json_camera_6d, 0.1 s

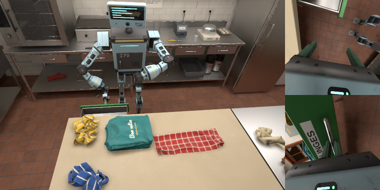R -377 122 1782, 11 91 -40, -7 41 91, 12. L -41 4 1647, -3 75 66, -10 -66 74, 97. Base. Camera 2004, 3 -75 -67
{"right": {"position": [-0.377, 0.122, 1.782], "rotation": [-0.992, 0.070, -0.106, -0.068, 0.409, 0.910], "gripper": 0.012}, "left": {"position": [-0.041, 0.004, 1.647], "rotation": [-0.994, 0.045, -0.099, -0.104, -0.659, 0.745], "gripper": 0.097}, "base": [0.000, 0.000, 0.000]}

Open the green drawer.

{"right": {"position": [-0.380, 0.101, 1.801], "rotation": [-0.992, 0.079, -0.098, -0.058, 0.409, 0.911], "gripper": 0.000}, "left": {"position": [-0.041, 0.002, 1.647], "rotation": [-0.994, 0.045, -0.099, -0.104, -0.658, 0.746], "gripper": 0.097}, "base": [0.000, 0.000, 0.000]}
